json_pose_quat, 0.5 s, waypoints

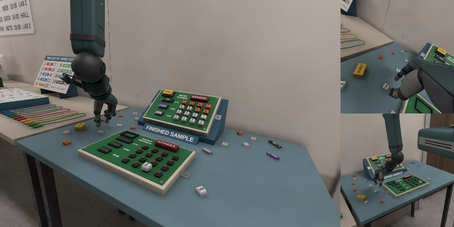R 427 256 55, -5 26 -96, 98 20 0, 15, tips 15 26 125, 15 68 126, 7 44 74. Base. Camera 63 -249 272, 82 50 -29, 53 -85 5
{"arm": {"position": [0.427, 0.256, 0.055], "rotation": [0.106, -0.627, -0.767, -0.086], "gripper": 0.015, "thumb": [0.015, 0.026, 0.125], "index": [0.015, 0.068, 0.126], "middle": [0.007, 0.044, 0.074]}, "base": [0.000, 0.000, 0.000]}

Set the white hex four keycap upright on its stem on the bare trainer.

{"arm": {"position": [0.426, 0.269, 0.016], "rotation": [0.109, -0.620, -0.773, -0.087]}}
